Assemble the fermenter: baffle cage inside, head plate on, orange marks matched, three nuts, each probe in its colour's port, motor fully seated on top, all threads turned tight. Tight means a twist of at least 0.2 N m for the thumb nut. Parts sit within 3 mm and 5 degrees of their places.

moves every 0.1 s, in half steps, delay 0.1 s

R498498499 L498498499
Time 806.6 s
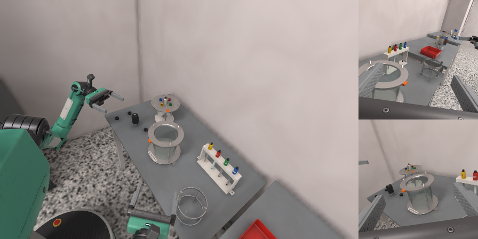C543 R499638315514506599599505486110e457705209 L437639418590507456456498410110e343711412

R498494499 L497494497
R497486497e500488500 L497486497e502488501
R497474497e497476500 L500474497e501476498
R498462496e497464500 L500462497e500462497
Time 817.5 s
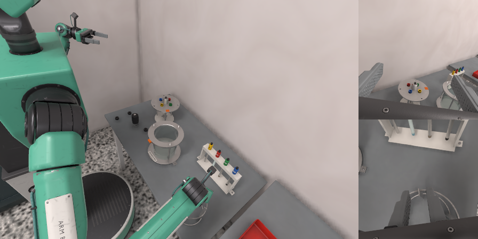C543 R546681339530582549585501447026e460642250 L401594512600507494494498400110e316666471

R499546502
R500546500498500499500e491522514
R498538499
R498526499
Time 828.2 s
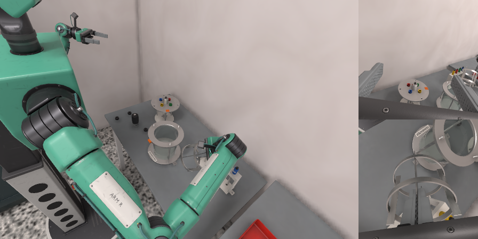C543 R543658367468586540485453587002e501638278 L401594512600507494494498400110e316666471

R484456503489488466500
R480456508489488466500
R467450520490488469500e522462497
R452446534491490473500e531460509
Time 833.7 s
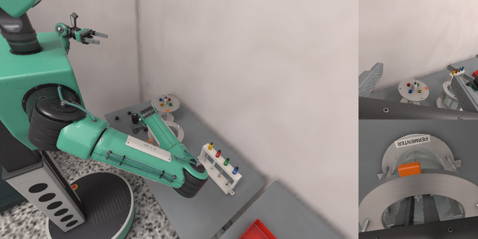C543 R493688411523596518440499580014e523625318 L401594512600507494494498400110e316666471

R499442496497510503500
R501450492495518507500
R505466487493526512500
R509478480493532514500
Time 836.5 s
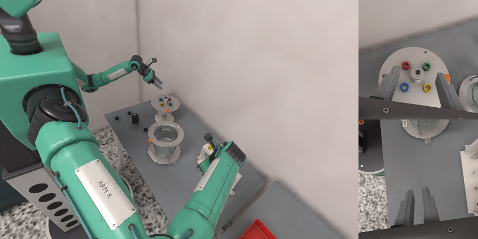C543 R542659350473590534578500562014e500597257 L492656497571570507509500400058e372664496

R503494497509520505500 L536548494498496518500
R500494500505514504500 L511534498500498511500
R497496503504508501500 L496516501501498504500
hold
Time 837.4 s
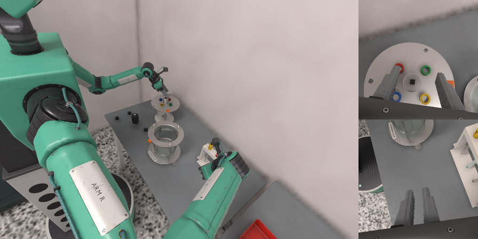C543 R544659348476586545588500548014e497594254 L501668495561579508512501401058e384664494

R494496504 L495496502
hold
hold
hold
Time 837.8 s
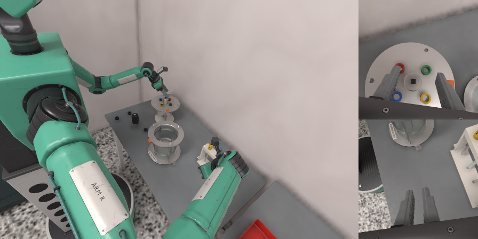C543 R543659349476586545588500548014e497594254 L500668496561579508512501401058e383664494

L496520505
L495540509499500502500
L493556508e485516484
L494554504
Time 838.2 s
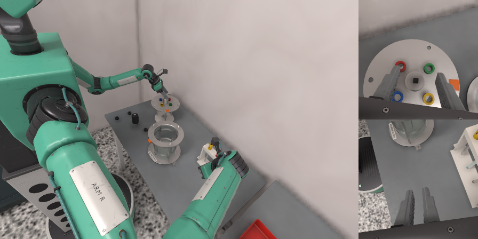C543 R543659349476586545588500548014e497594254 L500675497560580508512500401058e381665493

L497544501
L498530499
L498514499
hold
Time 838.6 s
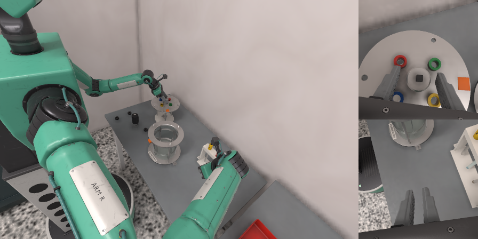C543 R543659349476586545588500548014e497594254 L500682497560580508512500401058e379667490

hold
L497498501500500500467
hold
hold
hold
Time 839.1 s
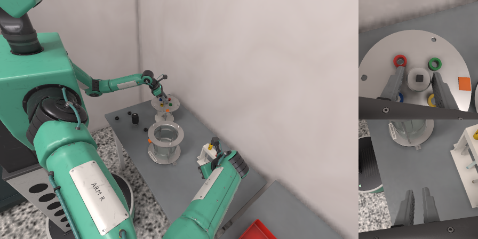C543 R543659349476586545588500548014e497594254 L500682497560580508512500401036e379667490

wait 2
L497472501
L497444501
L499402502
L498372499500504494500
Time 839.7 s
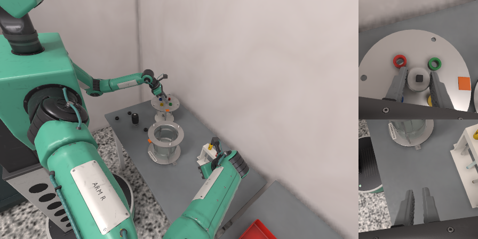C543 R544659349476586545588500548014e497594254 L500680497558581507512500401036e380666492

L494354494500516494500e538460535
L495356490500528494500
L500368477502534494500
L502388460502536494500
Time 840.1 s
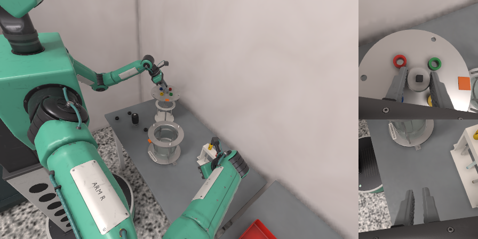C543 R544659349476586545588500548014e497594253 L500653496559581499499499400036e389656500

L501410432501538496500
L500430411499538496500e547486494
L503454393499536496500e545498480
L503468384499536496500
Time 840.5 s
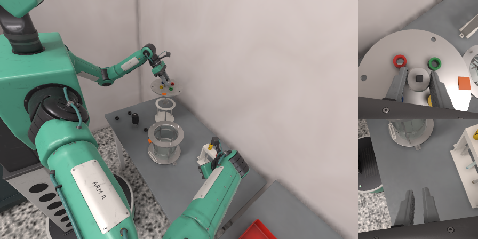C543 R544659349476586545588500548014e497594253 L501641484557581485476499403036e396652502

L504480382499534496500
L502482384499534496500
L500484387499532497500e547506464
L501482386499532497500
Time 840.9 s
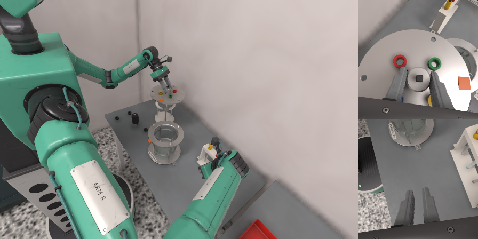C543 R544659349476586545588500548014e497594253 L503639460553580471452500412036e404653496

L501484386499532497500
L501486386499532497500
L499494391501532498500
L499506397498532499500e538506452
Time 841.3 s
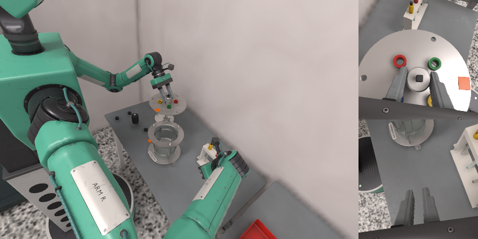C543 R544659349476586545588500548014e497594253 L505639433543580458431500428036e417653486

L495526420498534499500
L493544449498534499500
L493564478501522498500
L494574498
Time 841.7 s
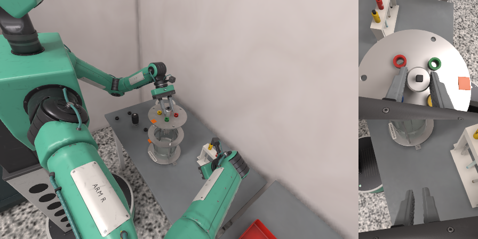C543 R544659349476586545588500548014e497594254 L505646418533580450417499444036e419655480

L494578506e461536490
L494574506e464532487
L495556502e474522490
L495534502e484512496
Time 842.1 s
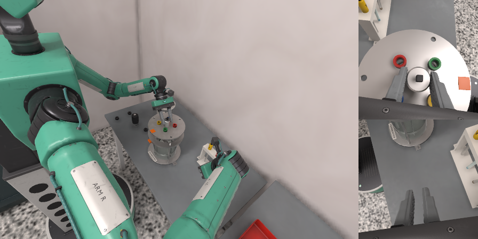C543 R544659349476586545588500548014e497594254 L505666417532580449415500447036e410663478

L495510502e494504500
L494494504498500499500e499500502
Le504496501
hold
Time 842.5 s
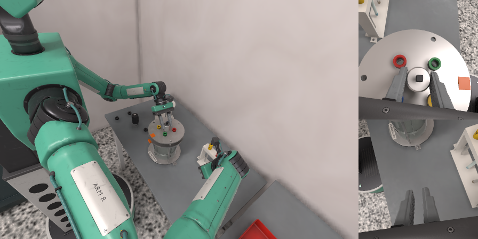C543 R544659349476586545588500548014e497594254 L505670417532580449415500447036e409664478

hold
hold
L496486501
hold
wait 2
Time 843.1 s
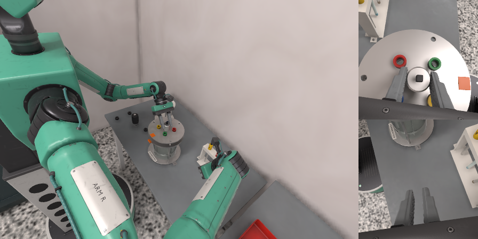C543 R544659349476586545588500548014e497594254 L505670417532580449415500447036e409664478

hold
L496492501
L496496501
L495498502
L495498502
L495500502
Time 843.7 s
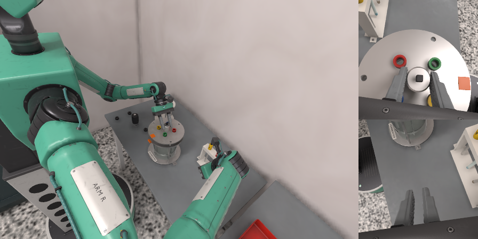C543 R544659349476586545588500548014e497594254 L505671417532580449415500447036e409664478

L495500502
L495500502
L495500502
L495500502
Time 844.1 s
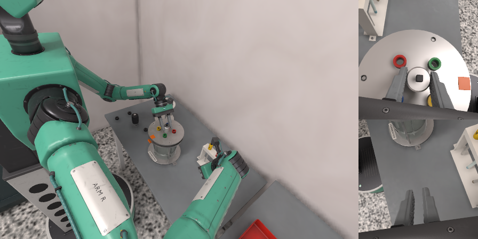C543 R544659349476586545588500548014e497594254 L505673417532580449415500447036e408665478

L495498502
L495498502
L495498502
L495496502
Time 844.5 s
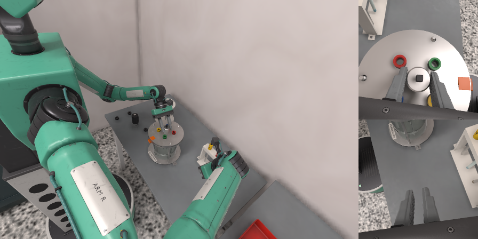C543 R544659349476586545588500548014e497594254 L505676417532580449415500447036e407665477

hold
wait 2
L498498499500500500513
hold
hold
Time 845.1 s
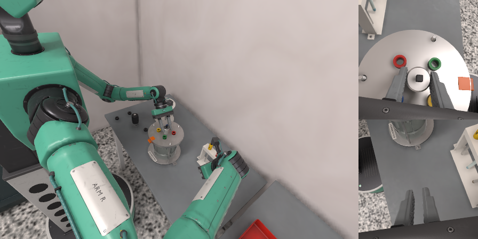C543 R544659349476586545588500548014e497594254 L505676417531580449415500447037e407665477

hold
L497498503
L495474502
L495450502502498501500
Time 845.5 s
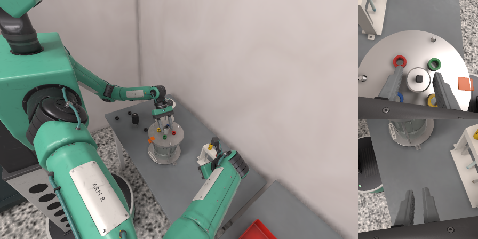C543 R544659349476586545588500548014e497594254 L505676417531580449415499447049e407665477

L492454510508488503500
L484472522512476509500
L466494541515468512500
L451508559515468512500e468506523
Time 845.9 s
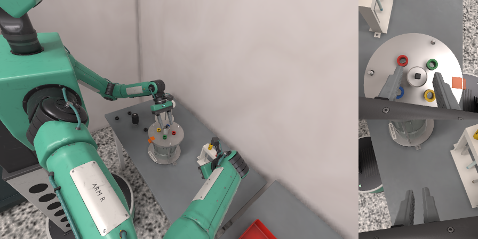C543 R544659349476586545588500548014e497594254 L503668419533583455420500440049e409662479

L437520575514468514500e449510530
L428526582512470513500e437508534
L428530582512472515500e435506534
L432532576512472515500
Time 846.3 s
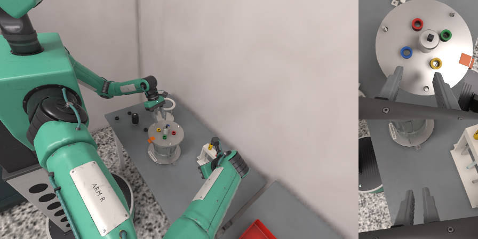C543 R543659349476586545588500548014e497594254 L492672433534590472436500423049e399664486

L442536566511468517500
L447542559510466519500e459492530
L454548551510468519500e469484533
L458554546510468519500e474478535
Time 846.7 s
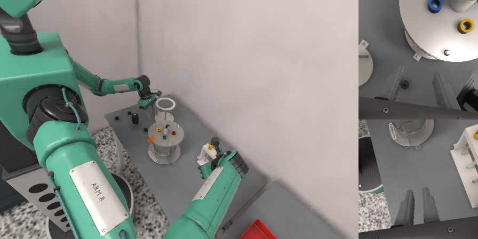C543 R543659349476586545588500548014e497594254 L479679447527595486454500411049e388664492

L462562541508468520500e479482529
L466568535505466521500e483496511
L472574526503466520500e488506498
L474580520503466520500e496500501
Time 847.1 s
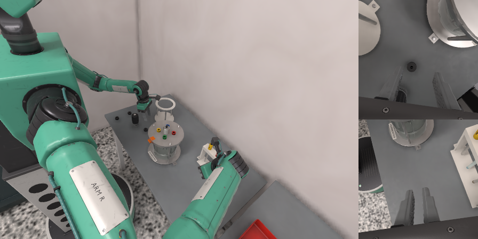C543 R543659349476586545588500548014e497594254 L472692456516599496476500403049e382661497

L480580514504470518500e501502496
L486578510503474516500
L492562504500482511500
L496544501500490506500
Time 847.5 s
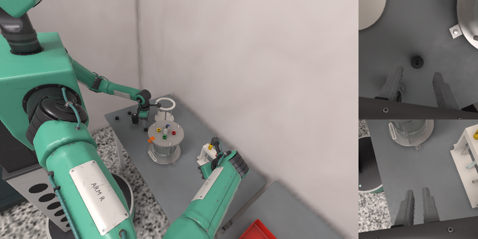C543 R544659349476586545588500548014e497594254 L468709459503600501498501400049e382663496

L497520501499496502500
L497506501
hold
hold
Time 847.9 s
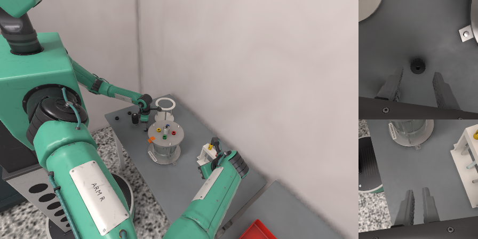C543 R543659349476586545588500548014e497594254 L467715460500600500503500400049e382664494

hold
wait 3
L499522502500498500500
L499544502
L500548500
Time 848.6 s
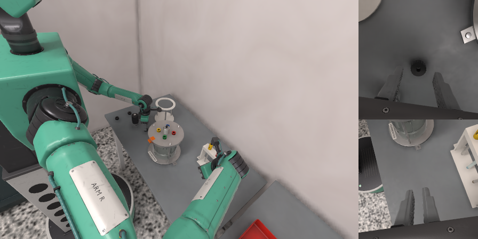C543 R543659349476586545588500548014e497594254 L467718460499600500504500400049e382664493

L498536499
L498518499
hold
hold
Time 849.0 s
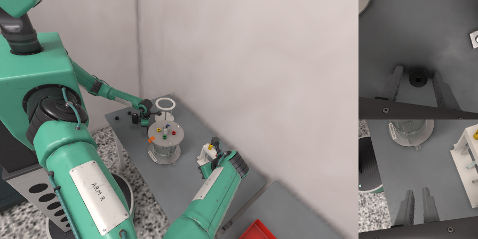C543 R543659349476586545588500548014e497594254 L467725460500600500504500400049e381666492

L497498501500500500466
hold
hold
hold
hold
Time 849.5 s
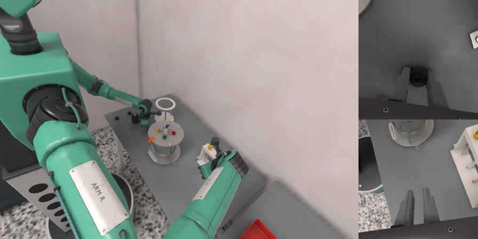C543 R543659349476586545588500548014e497594254 L467725460499600500504500400026e381666492

hold
L498474499500494500500
L498448499500488500500
L501422496500478500500e515486516
L502408494500470500500e525476524
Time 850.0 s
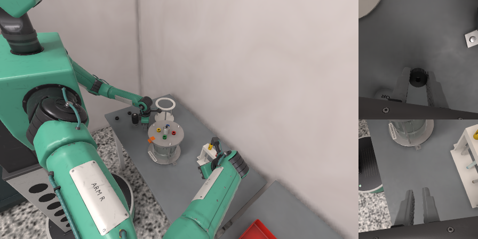C543 R543659349476586545588500548014e497594254 L468718460499600500510500400026e381665492

L506402489500464500500e536466530
L505410485500464500500e542460532
L509418480500464500500e549456530
L511424474499464502500e554454526
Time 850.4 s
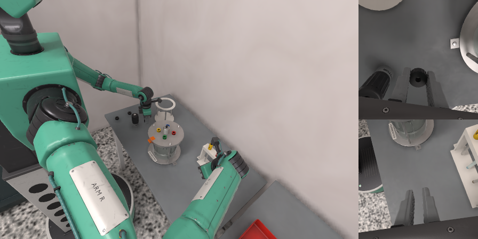C543 R543659349476586545588500548014e497594254 L469699457500600501535501406026e387659498

L515432469499462502500e559456519
L519436466500462500500e561454514
L521444459500462500500e563454508
L525448454500464500500e568452501
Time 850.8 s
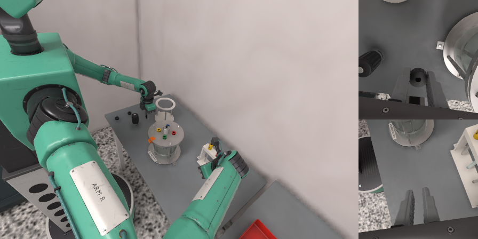C543 R544659349476586545588500548014e497594254 L474685450500600501559501419026e399650503

L531450443500466500500e580446495
L538448431498468499500e591434490
L536458434498466499500e584434486
L530472447500466500500e567442486
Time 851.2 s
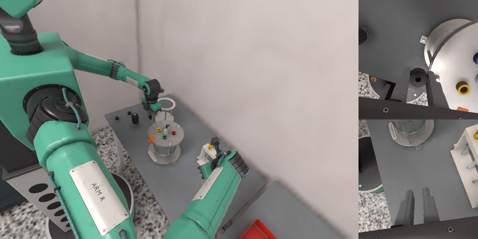C543 R544659349476586545588500548014e497594254 L482674436499600500578501438026e419635501

L518488468500468500500e544458490
L508500484498474499500e518482496
L499514496498486499500
L496522499
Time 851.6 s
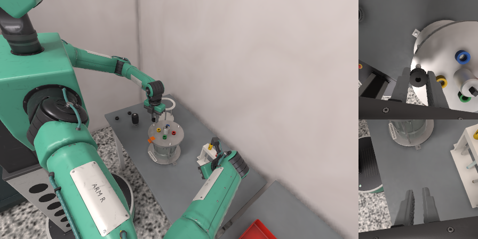C543 R543659349476586545588500548014e497594254 L485674431499600500588501453026e425630500

L497516501
L498504499
hold
hold
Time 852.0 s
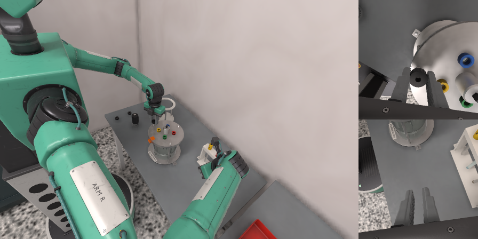C543 R544659349476586545588500548014e497594254 L485676431499600500588501453026e424631500

L497500501
L497502501501498498500
L497504501
L497506501
L497508501
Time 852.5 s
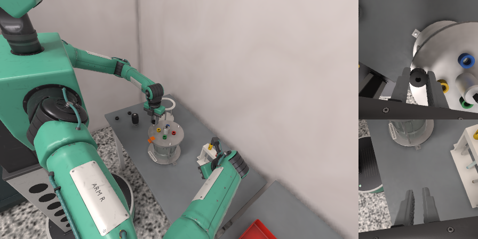C543 R543659349476586545588500548014e497594254 L485677431500600500589500454026e424631499

L497508501
L497508501
L497508501
L496508501
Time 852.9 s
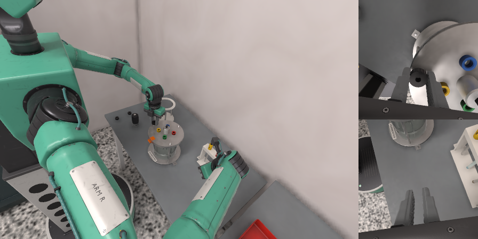C543 R543659349476586545588500548014e497594254 L485679431500600500589500454026e424632499

L497504501
hold
hold
L497498501
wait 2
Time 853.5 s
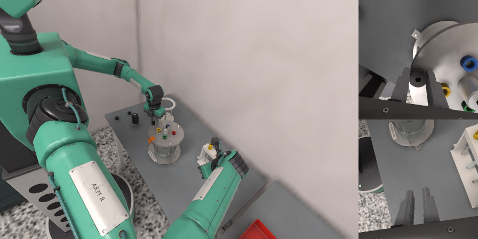C543 R543659349476586545588500548014e497594254 L485679431500600500589500454026e423632499

hold
L497502501500542500500
L497504501500586500500
L497506501500608500500
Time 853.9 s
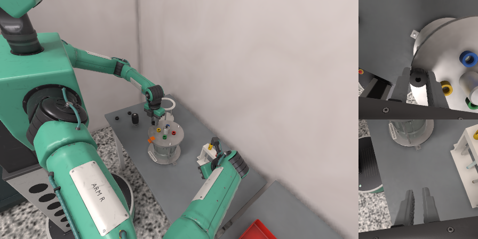C543 R543658349476586545588500548014e497594254 L485679431500600500572500431026e424630500

L497506501500610500500
L496506501499610502500
L496506501499612502500
L495506502502612501500
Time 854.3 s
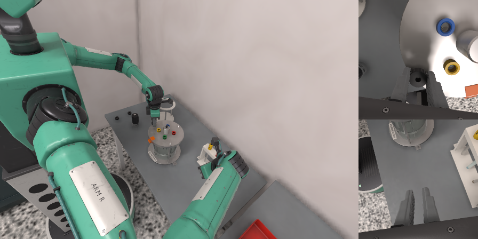C543 R543659349476586545588500548014e497594254 L485679431500600500512500401026e426624502

L495506502502610501500
L495506502501612503500
L495506502501610503500
L495506502502610501500
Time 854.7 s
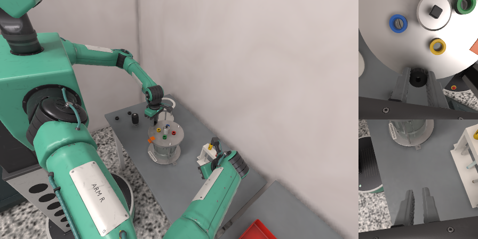C543 R543659349476586545588500548014e497594254 L485679431500600500438500421026e428618503

L496506505502612501500
L496506505501610503500
L496506505502610501500
L496506505502612501500
